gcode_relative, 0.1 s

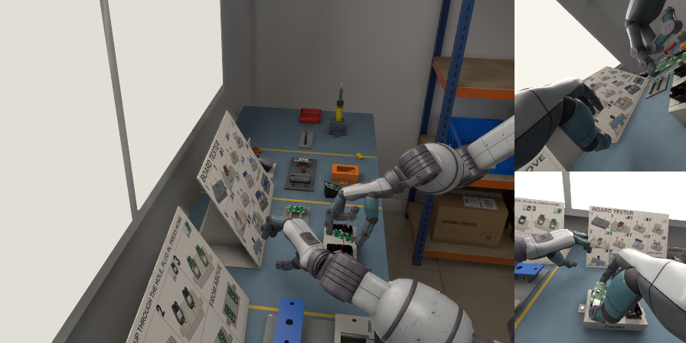R 666 36 895, 24 41 -88, 96 -24 15, 37, tips 21 18 153, 22 97 154, 8 55 81. L 829 119 889, 59 -40 -70, -40 61 -68, 57, tips 21 -19 153, 30 -97 155, 5 -97 154. Base. Camera 709 1095 1660, 15 -86 -49, -99 -17 0

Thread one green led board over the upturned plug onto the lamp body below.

T1 G91 G1 X1.3 Y-0.6 Z-1.3 A0.0 B0.0 C0.0 S22.2
